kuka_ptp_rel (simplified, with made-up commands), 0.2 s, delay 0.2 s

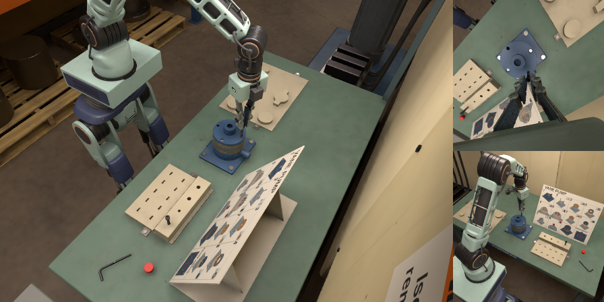R joints 12 29 23 103 -14 51 -139, 513 45 174, 0 0 -100, 42 91 0, 12. Torso joints 439. Base. Camera 809 -616 924, -29 55 -78, 86 51 4

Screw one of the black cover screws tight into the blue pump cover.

PTP_REL {A1 -0.47, A2 1.71, A3 -0.59, A4 0.70, A5 -0.95, A6 -2.33, A7 0.74}
GRIP(0.2)
